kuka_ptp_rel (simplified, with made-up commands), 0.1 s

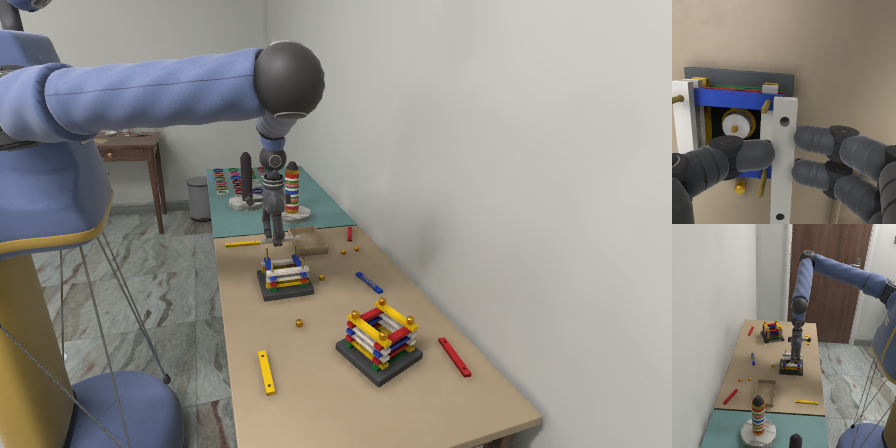R joints 103 36 -113 123 -72 0 89, 619 -139 122, 1 0 -100, 7 100 0, 14, tips 0 -19 158, 15 17 160, -15 17 160. Torso joints 681. Base. Camera 355 -1170 644, 38 84 -40, 92 -39 5

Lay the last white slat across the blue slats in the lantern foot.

PTP_REL {A1 -0.04, A2 -0.03, A3 0.00, A4 0.07, A5 0.01, A6 -0.07, A7 0.09}
GRIP(0.0)
